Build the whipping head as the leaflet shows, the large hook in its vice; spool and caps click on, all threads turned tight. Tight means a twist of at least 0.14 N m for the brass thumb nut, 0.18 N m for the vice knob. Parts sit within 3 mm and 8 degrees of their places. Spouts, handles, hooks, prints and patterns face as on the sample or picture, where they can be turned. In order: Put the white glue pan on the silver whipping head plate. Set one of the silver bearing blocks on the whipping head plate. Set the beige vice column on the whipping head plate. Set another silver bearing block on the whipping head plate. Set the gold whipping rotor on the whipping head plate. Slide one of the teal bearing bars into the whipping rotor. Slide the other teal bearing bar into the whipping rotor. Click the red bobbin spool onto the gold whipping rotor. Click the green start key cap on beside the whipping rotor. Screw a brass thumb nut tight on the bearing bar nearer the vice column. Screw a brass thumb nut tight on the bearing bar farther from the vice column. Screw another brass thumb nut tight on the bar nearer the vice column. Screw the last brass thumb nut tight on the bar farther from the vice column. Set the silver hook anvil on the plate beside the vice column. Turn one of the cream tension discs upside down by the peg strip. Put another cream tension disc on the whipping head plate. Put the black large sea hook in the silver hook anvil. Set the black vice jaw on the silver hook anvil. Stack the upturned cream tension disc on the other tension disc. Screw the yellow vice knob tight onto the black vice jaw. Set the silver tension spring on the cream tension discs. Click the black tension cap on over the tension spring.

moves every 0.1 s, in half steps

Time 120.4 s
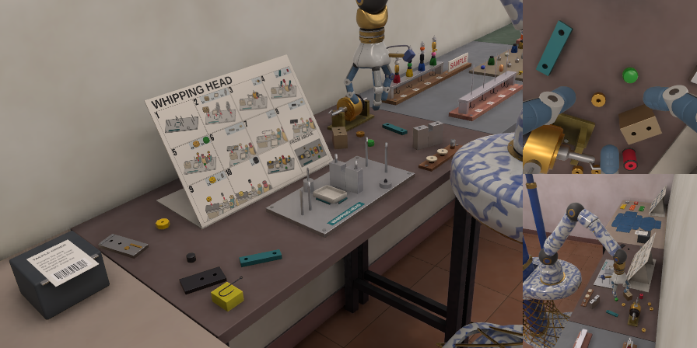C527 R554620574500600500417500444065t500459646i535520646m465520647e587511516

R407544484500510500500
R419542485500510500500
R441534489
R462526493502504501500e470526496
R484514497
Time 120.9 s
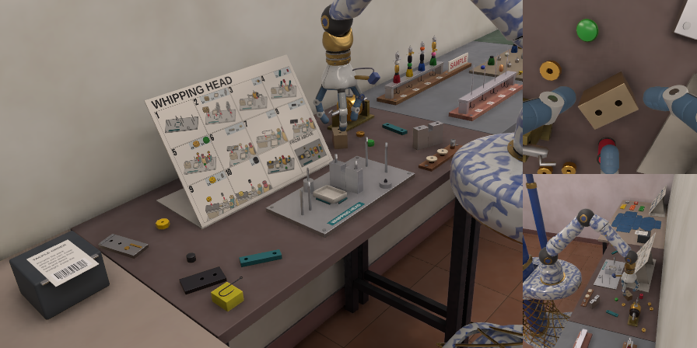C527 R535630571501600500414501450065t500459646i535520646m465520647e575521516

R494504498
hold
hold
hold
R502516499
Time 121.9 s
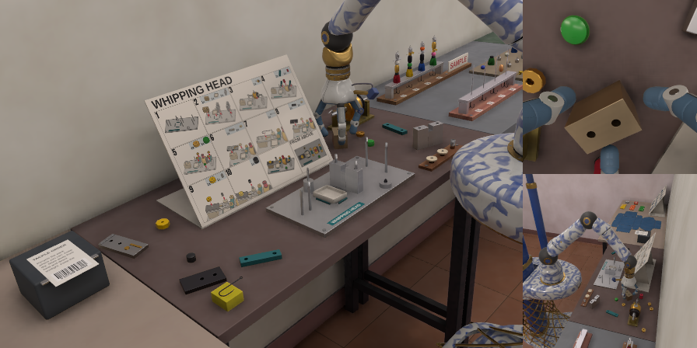C527 R535638571500600500413500451065t500459646i535520646m465520647e572525518

hold
Rt500502500i498499500m502499500
Rt500505500i496498500m504498500
Rm504498500
Rt500505500i496498500m504498500
Rt500505500i496498500m504498500
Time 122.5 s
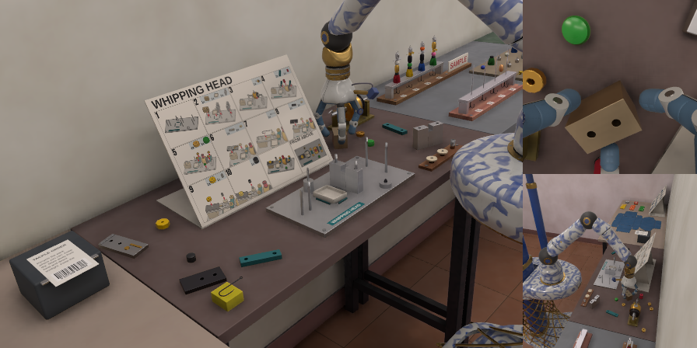C527 R535638570500600500413500450056t500464646i531518646m469518647e572525518

Rt500505500i496498500m504498500
Rt500505500i497498500m504498500
Rt500505500i497498500m504498500
Rt500505500i497498500m504498500
Rt500505500i497498500m504497500
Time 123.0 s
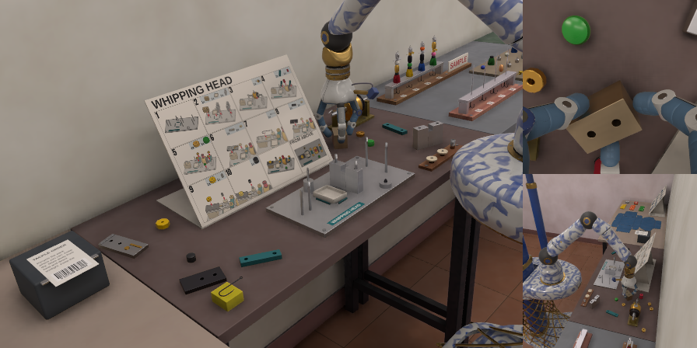C527 R535638571500600500413500450043t500472647i526515646m475515646e572525518

Rt500499500i497498500m504497500
Rt500499500i497498500m500499500
Rt500503499m503498499
Rt500511497i490494496m511494495
Rt500516494i483491492m519490491
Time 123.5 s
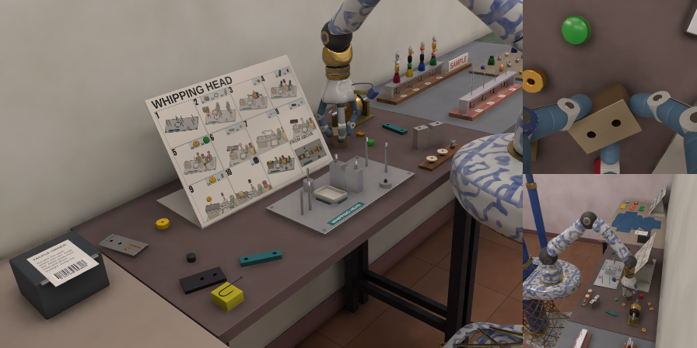C527 R535638571500600500413500450037t500474646i523513646m477514646e572525518

Rt500512496i487493494m515491494
hold
Rm513490494
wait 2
R500486500
R502472499500502500500
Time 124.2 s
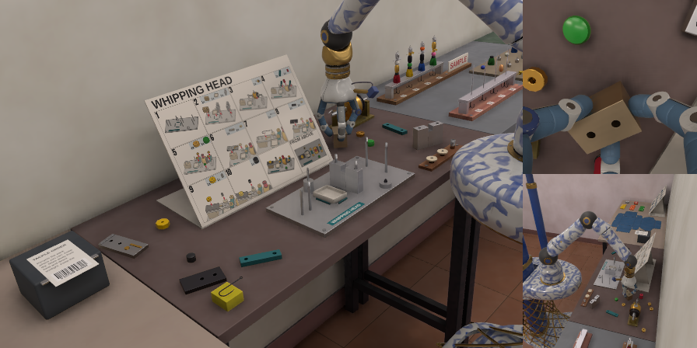C527 R535636571500600500413500450036t500474646i523513646m477514646e572524518

R511456491500508500500
R521444479500512500500
R533432464500516500500t500513495i486493494m516490493
R543426452500520500500t500515494i484492493m518489491e551444446
R538428434500522500500t500516493i482490491m520487490
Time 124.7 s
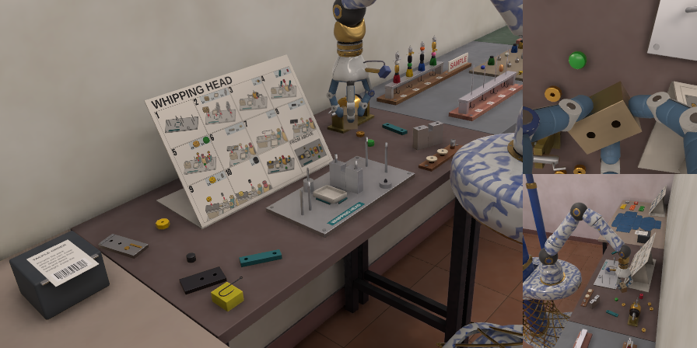C527 R543621562499600500407500463035t500475646i522513645m478514646e581514509

R522436417499522498500
R497452403499522498500
R473468399499524498500
R457484398499524498500
R448492400498524499500
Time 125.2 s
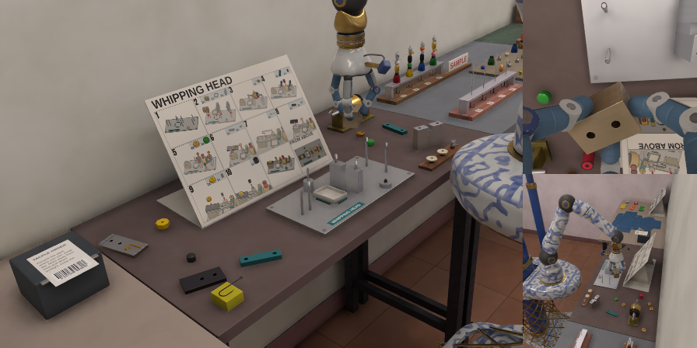C527 R538611537500600500401500483035t500475646i522513645m478514646e592505495

R443496402500522500500e486506454
R440498404500522500500
R438500403500522500500
R440500404498524501500
R442498404498524501500i482491492
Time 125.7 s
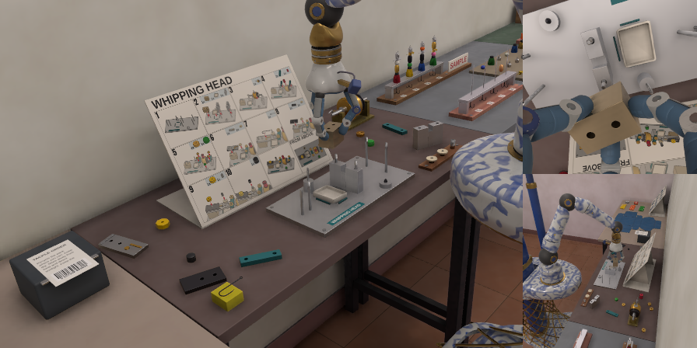C527 R522611512500600500400500504035t500475646i522513645m478514646e587508484

R440498404500522500500e476522454
R444502407500522500500e473526450
R446506412499520502500e473528455
R455510427499518502500
R463516441499514502500
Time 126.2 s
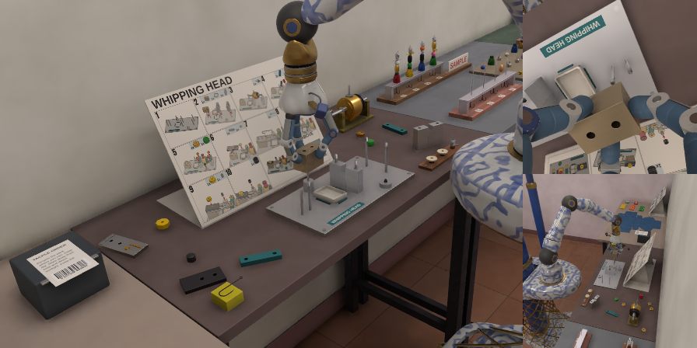C527 R509613489501600501402500522035t500475646i522513645m478514646e581515472

R478520462498510499500
R487522480500508500500
R494514492499504502500
hold
hold
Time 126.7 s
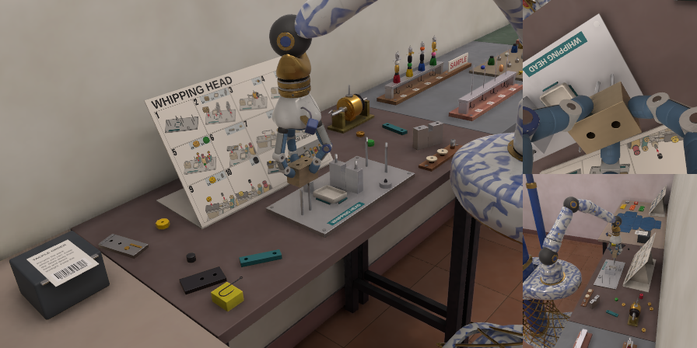C527 R506617485500600500403500526035t500475646i522513645m478514646e577518469

hold
hold
R502500499
R505504497
R503506497501500498500
R502508499
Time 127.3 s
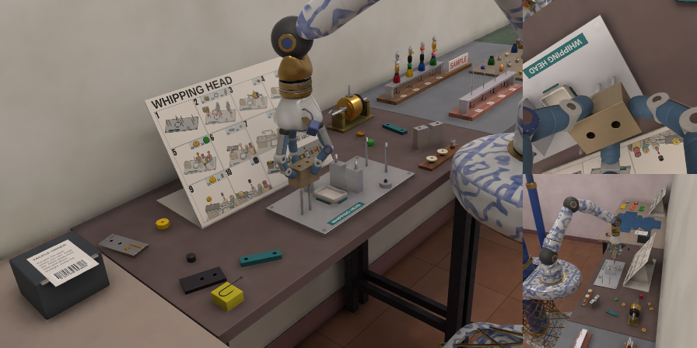C527 R507618485500600500403500526035t500475646i522513645m478514646e577518469

R501508498
R502508501
R502508501
R500508500
R500508500
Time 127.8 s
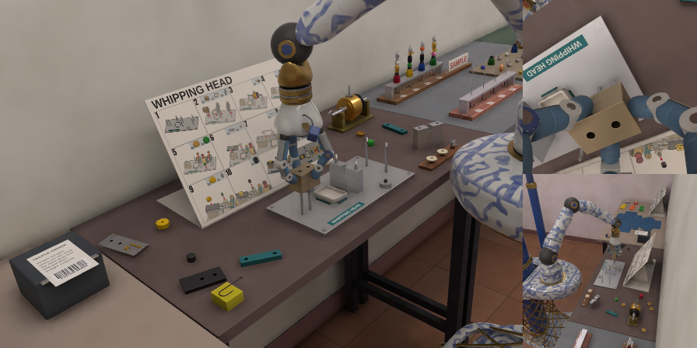C527 R507621485501600500403501526035t500475646i522513645m478514646e576519469

R500508500
hold
hold
hold
R500510500
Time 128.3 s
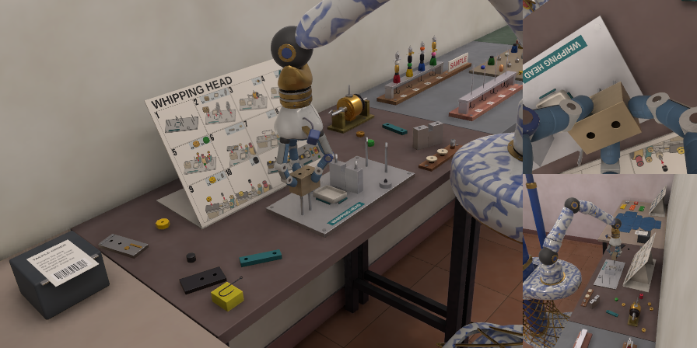C527 R507622485501600500403501526035t500475646i522513645m478513646e576520469

R500524500
R500536500
R500540500
R502540501
R500536500
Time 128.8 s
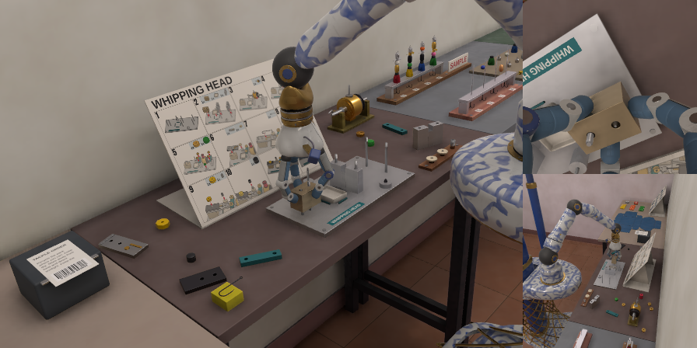C527 R507632485501600500403501526035t500475646i522513645m477513646e572523468

R500528500
R500518500
Rt500516493i483492493
hold
hold
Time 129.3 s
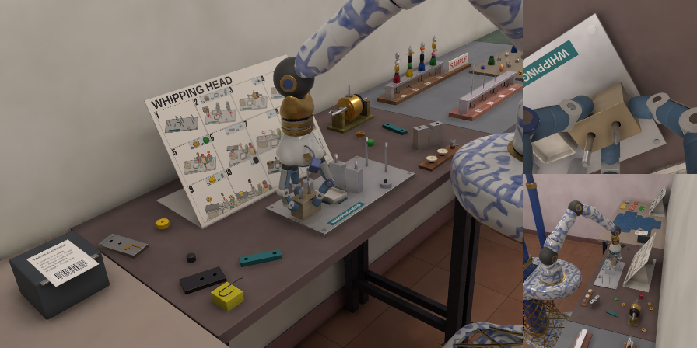C527 R507636485501600500403501526035t500475646i522514646m477514646e571525468

R500500500t500508497i491495497m510493496
Rt500499500i500499500m500499500
Ri501500500m499500500
Rt500499500i501501500m499501500
Rt500499500i501501500m499501500
Rt500498500i502502500m498501500
Rt500490500i508504500m492504500
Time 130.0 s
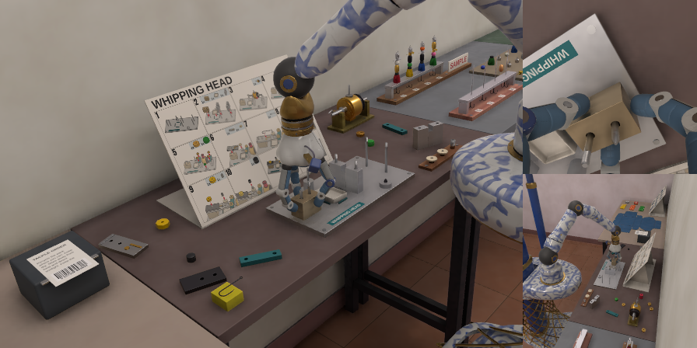C527 R507636485501600500403501526042t500471647i525515646m474515647e571525468

Rt500491500m493503500
hold
Rm498501500
hold
hold
R502480501
